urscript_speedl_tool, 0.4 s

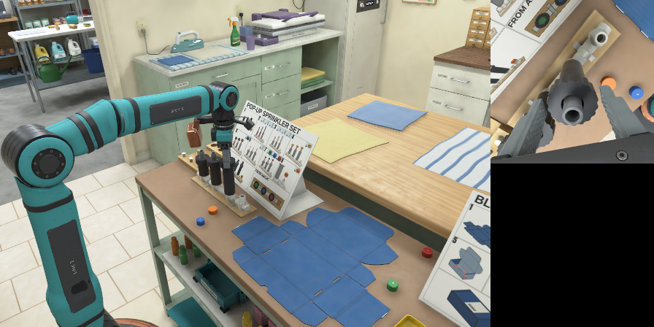R -89 625 1138, 0 100 0, -1 0 -100, 62. Base. Camera 793, -2 49 87, 100 4 0

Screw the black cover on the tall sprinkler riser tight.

speedl(in_tool([0.001, 0.001, 0.000, 0.00, 0.00, 0.02]), a=5)
rq_move(163)
set_base([0.000, 0.000, 0.000])
